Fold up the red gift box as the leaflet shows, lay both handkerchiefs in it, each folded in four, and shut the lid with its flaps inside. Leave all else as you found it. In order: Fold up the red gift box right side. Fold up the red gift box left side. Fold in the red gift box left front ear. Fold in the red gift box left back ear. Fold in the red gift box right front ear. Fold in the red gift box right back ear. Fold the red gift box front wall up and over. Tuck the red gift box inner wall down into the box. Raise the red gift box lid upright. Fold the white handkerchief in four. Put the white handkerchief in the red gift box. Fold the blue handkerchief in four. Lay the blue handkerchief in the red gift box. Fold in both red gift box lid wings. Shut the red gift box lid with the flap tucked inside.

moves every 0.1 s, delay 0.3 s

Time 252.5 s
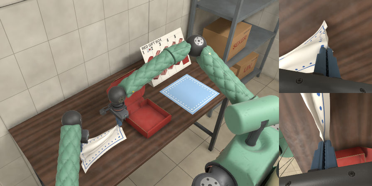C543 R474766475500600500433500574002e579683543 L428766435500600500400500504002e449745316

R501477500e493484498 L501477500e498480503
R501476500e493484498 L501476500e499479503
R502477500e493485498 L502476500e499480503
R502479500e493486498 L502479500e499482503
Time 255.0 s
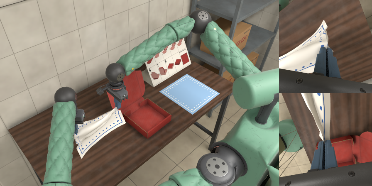C543 R474733475500600500432500574002e579650543 L428733435500600500400500504002e449712315

R511520482498500498500 L513517481
R511522484497500497500 L512519482
R510522485496500497500 L511520484
R510524486496500497500 L510522485
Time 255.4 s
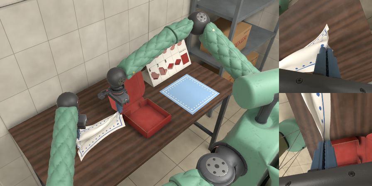C543 R477737470502600498433503574002e577652543 L431737430500600500400500504002e451713309

R509524487497500498500e486518497 L509523487
R508526488497500498500 L508524488
R507526489497500497500 L507525489
R505529491496500497500 L505527491
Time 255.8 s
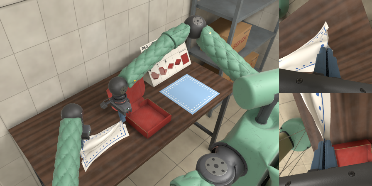C543 R481747464506600493433509574002e574658544 L435746423500600500400500504002e456715301

R504530492496500497500 L504530493
R504531494496500496500 L503530495
R504531494495500496500 L503530496
R503529497495500496500e487531501 L500528500
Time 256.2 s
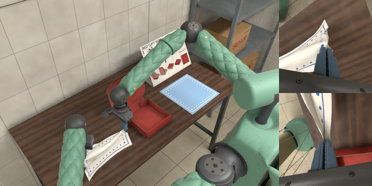C543 R483759459510599489433515573002e570666544 L437758418500600500400500504002e460716295

R500526501495500496500e489529501 L496525506
R493523508495500495500 L490522513
R488521515494500495500 L485521518
R485520519494500495500 L484522520e485506524
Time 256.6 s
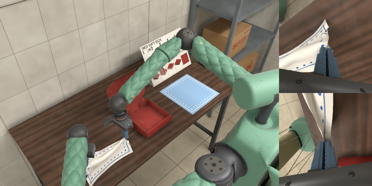C543 R484772457516597482434524572002e566676545 L437771417500600500400500504002e461718293

R485519519494500495500 L485522518
R486519516494500495500 L487521515
R488518514494500495500 L489521513
R490519513494500495500 L490521512
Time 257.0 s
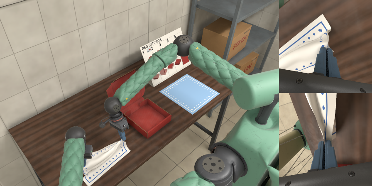C543 R479782462523594475437534569002e563688547 L431781423500600500400500504002e457721300

R490519513494500495500 L490521512
R490519512495500495500 L491522511
R491519511495500495500 L492521511
R492518510495500496500 L493521509
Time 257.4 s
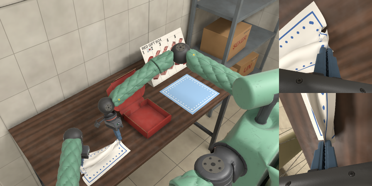C543 R473791468530589467440545566002e561701548 L426791429500600500400500504002e453723306

R493517509495500496500 L495519507
R496510506 L497511504
hold
hold
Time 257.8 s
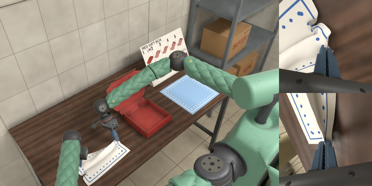C543 R469799473537584460443554562002e559713546 L422800434500600500400500504002e451727312

L502498500
hold
R501499500
R501500500 L500499500
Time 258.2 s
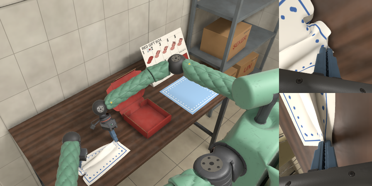C543 R467802475539582458445557560002e558716545 L421804435500600500400500504002e450728313

R501500500 L500499500
hold
R501498500 L501498501
hold
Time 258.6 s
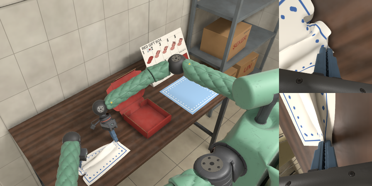C543 R467802475539582458445557560002e558717545 L421804435500600500400500504002e450728313

L501498500
hold
L501498500500500500518
hold
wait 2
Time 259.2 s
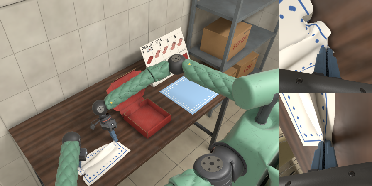C543 R467802475539582458445557560002e558717545 L420804435500600500400500504002e450728314

L504491500500500500511
L508477500500499500500
L514468500500496501507
L523472502500491501500
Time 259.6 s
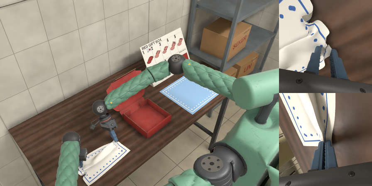C543 R467802475539582458445557560002e558717545 L420804435500600500400500504020e450728314

L533479504500486500509e498495504
L541485506500483499500
L545489508500483500505
L548494511500483500500
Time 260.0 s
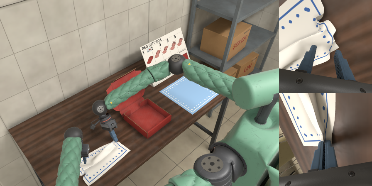C543 R467802475539582458445557560002e558717545 L426795436499600500400499498038e451726312

L549498515500483500504
L550501519500482499500
L551504522500482500503
L548506523500483500500e488508532
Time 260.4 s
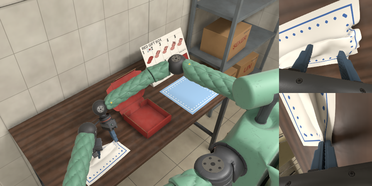C543 R467802475539582458445557560002e558717545 L443791439499600500403499474052e450725313

Re493504494 L543507521500483500500e490510533
L536509519500483499500e492513530
L527514515500485499500e494513524
L522520512500486500500
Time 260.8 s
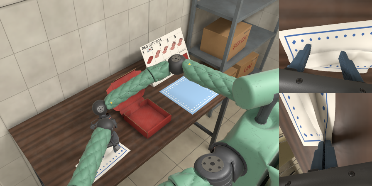C543 R467803475539582458445557560002e558717545 L463793447499600500413499451059e446728323

L515521509500488500500
L508517505
L503510501501498500500
hold
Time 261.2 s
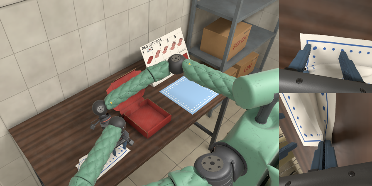C543 R467803475539582458445557560002e557716545 L475799454500600499426499433059e443733334

hold
hold
hold
L501502500
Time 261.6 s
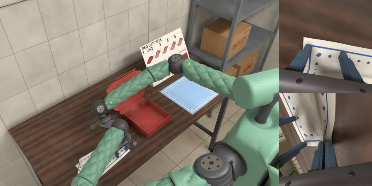C543 R467802475539582458445557560002e557716545 L477804456500600500430500429059e443736335

L501504500
L501504500
L501503500
L501504500
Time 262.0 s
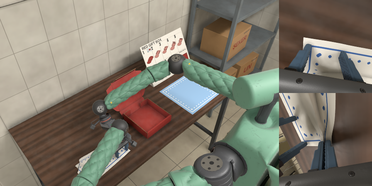C543 R467802475539582458445557560002e557716545 L477805456500600500430500429059e443736335

hold
R499499503501500501500
R497499505502500502500
R496498506503500502500
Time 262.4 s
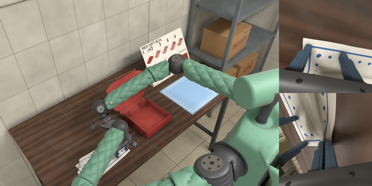C543 R467802475539582458445557560002e557716545 L477805456500600500430500429059e443736335

R496498505503500503500
R496498505503500503500
R496499506502500503500
R496499505502500502500
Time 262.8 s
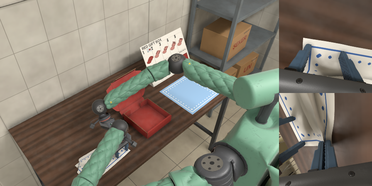C543 R466802477537584460443554562002e557715544 L477805456500600500430500429059e443736335

R497499505503500502500
R499498503
hold
hold
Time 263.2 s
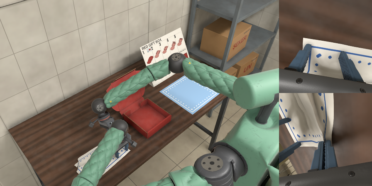C543 R463803479534587463441550564002e557714544 L477805456500600500430500429059e443736335

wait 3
R501498500
hold
hold
R500498502501500502500
R498498504502500503500
R496498506503500503500
R496498505503500502500
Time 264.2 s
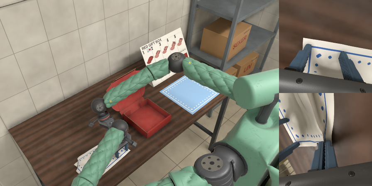C543 R463802479533587464441549565002e557713544 L477805456500600500430500429059e443736335

R496498505503500502500
R497499505503500503500
R497499506503500503500
R496499506503500503500
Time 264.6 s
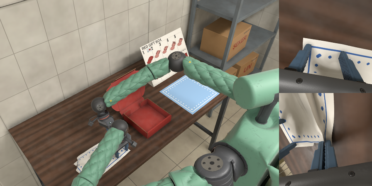C543 R461802481530590468439544566002e557711544 L477805456500600500430500429059e443736335

R496499506503500503500
R497498505503500503500
R499498503
hold
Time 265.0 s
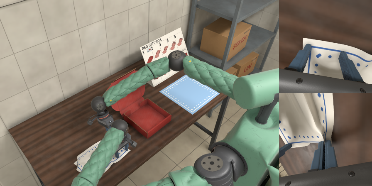C543 R459802484526592471438539568002e557709544 L477805456500600500430500429059e443736335

hold
hold
hold
hold
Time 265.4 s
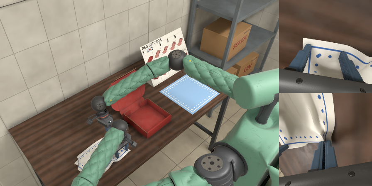C543 R458802485524593474437536569002e557708544 L477805456500600500430500429059e443736335

R499498502501500501500
R497499505502500502500
R497499506503500503500
R497498505503500503500
R497498505503500503500e495498494
R497498505502500502500
R497498505502500502500
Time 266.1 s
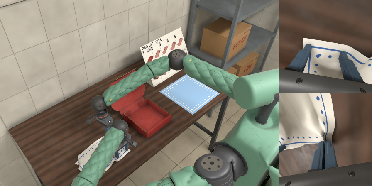C543 R457802486522595476436533570002e557707543 L477805456500600500430500429059e443736335

R497499505503500503500
R498499503
hold
hold
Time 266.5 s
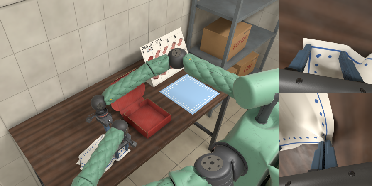C543 R455802489519596479435528571002e556705543 L477805456500600500430500429059e443736335

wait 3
R500498502501500501500
R499498504502500502500
R498498505502500502500
R498499504502500502500
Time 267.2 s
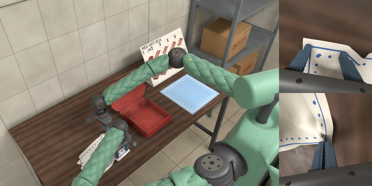C543 R454802489517597481435526571002e556704543 L477805456500600500430500429059e443736335

R498499504502500502500
R498498504502500502500
R498498505503500502500
R498498505503500502500
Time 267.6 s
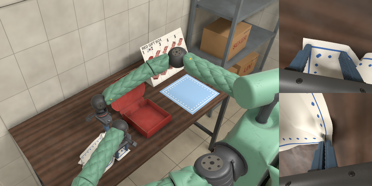C543 R453802491515598484434522572002e556703543 L477805456500600500430500429059e443736335

hold
R500499501
hold
hold
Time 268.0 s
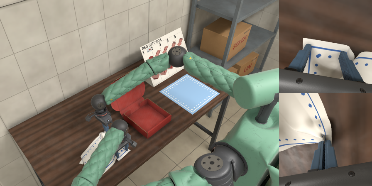C543 R452802493512598487433518572002e556702542 L477805456500600500430500429059e443736335

hold
R501498500500500501514
hold
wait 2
R501498500500500500506
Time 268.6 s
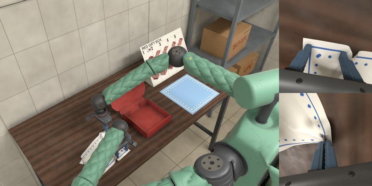C543 R452802493512598487433517572002e556701542 L477805456500600500430500429059e443736335

R501493500501495501500
R501487500501490503507
R501485500502487505500
R500486500502486505505
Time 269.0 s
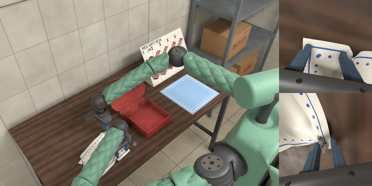C543 R452802493511599487433517572022e556701542 L477805456500600500430500429059e443736335

R500489499502486504500
R499492499501485503505
R499494498501484502500
R499495498500484502506
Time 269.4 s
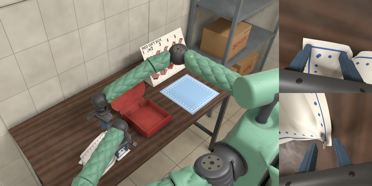C543 R451797493508599491421511561034e557698543 L477805456500600500430500429059e443736335

R499495497500483502500
R499495497500483502506
R498495496501483502500e494504493
R497496496501483502505e493504492
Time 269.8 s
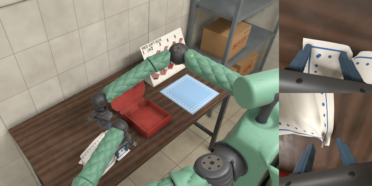C543 R450795492506600494410508542045e557697543 L477805456500600500430500429059e443736335

R497496496501482502500
R497497496500483502506
R498498496500483502500
R498499496501483502505
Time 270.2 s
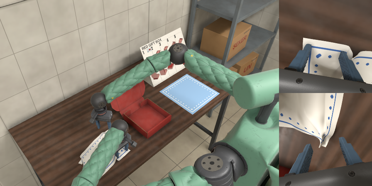C543 R449794491504600496402505519056e557697542 L477805456500600500430500429059e443736335

R498499495501483502500
R498499495500483501505
R498500496500483501500
R498501496501484501504
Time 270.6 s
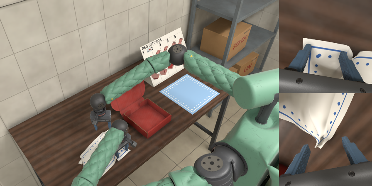C543 R448793489503600498400502494067e556698541 L477805456500600500430500429059e443736335

R497501496501484501500
R497501496500484501505
R498502496500484501500
R498503496501485501504
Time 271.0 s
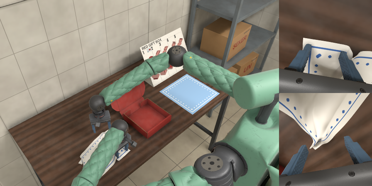C543 R446794487502600499405501470076e555700540 L477805456500600500430500429059e443736335

R498503495501486501500
R498503496500488501500
R500501498500492501500
hold
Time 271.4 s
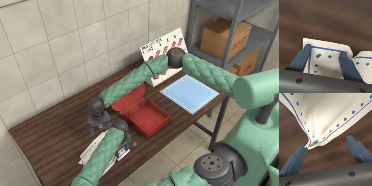C543 R445795486501600500414500449085e553702539 L477805456500600500430500429059e443736335

hold
hold
R498507502500493500497e494509493
R496515504500486500495e491516491
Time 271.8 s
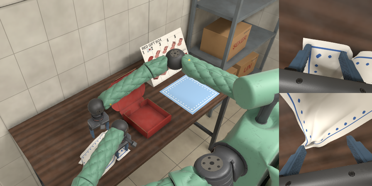C543 R444796485500600500421500439085e553703539 L477805456500600500430500429059e443736335

R497518503500483500500e491522492
R498516501500485500500
R500512500500491500500
R501508500
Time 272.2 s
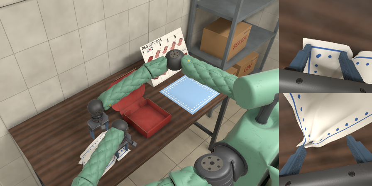C543 R443800485500600500427500432081e552705538 L477805456500600500430500429059e443736335

R501504500
R501503501
R500503502
R498503504
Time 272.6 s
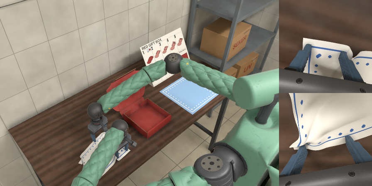C543 R442805486500600500438500422080e551709537 L477805456500600500430500429059e443736335

R496503506
R496503507500501501500
R496503507500502501500
R496503506
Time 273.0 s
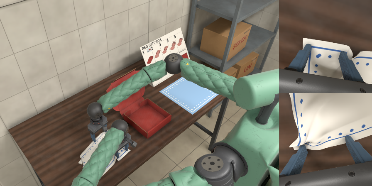C543 R442805486500600500438500422080e551710537 L477805456500600500430500429059e443736335

R496503506500501500500
R496503506500501500500
R496503506
R497503505500501501500
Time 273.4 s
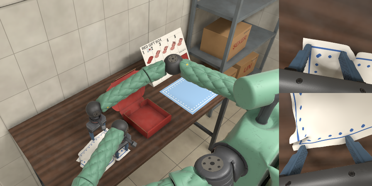C543 R439805488500600500436500423080e551711536 L477805456500600500430500429059e443736335

R499503504
hold
hold
hold
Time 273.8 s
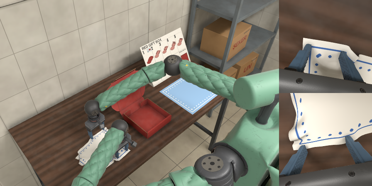C543 R437805491500600500436500424080e550712536 L477805456500600500430500429059e443736335

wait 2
R499504503500501500500
R497504505
R496504506500501501500
R496504507
R495504507
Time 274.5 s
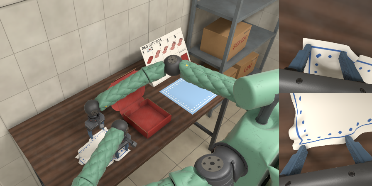C543 R437805491500600500435500424080e550712535 L477805456500600500430500429059e443736335

R496504507500501500500
R496504507500502500500
R496505507
R496505507501501501500
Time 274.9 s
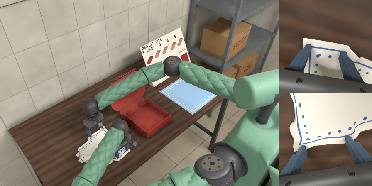C543 R435805494500600500434500424080e549713535 L477805456500600500430500429059e443736335

R496505507501501501500
hold
hold
R501505501
